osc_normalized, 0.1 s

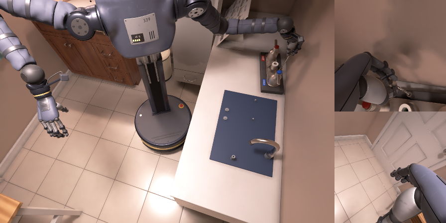R 351 -409 323, 0 0 -100, 100 0 0, 96, tips 15 -12 123, 21 106 124, 4 106 125, -13 107 122, -28 104 102. L 148 785 182, 11 3 -99, 10 -99 -2, 7, tips 15 -36 124, 24 -59 125, 6 -57 125, -11 -42 56, -22 -42 51. Base. Camera 800 0 1011, -49 3 -87, 21 97 -8

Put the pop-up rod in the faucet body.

[0.000, 0.000, 0.000, 0.000, 0.000, 0.000, -1.00, 0.000, 0.000, 0.000, 0.000, 0.000, 0.000, 0.000, 0.000, 0.000, 0.000, 0.000, 0.000, 0.000, 0.000, 0.000, 0.000, 0.000, -0.011, 0.000, 0.000, 0.000, 1.00, 0.000, 0.000, 0.000, 0.000, 0.000, 0.000, 0.000, 0.000, 0.000, 0.000, 0.000, 0.000, 0.000, 0.000, 0.000, 0.000, 0.000, 0.000]
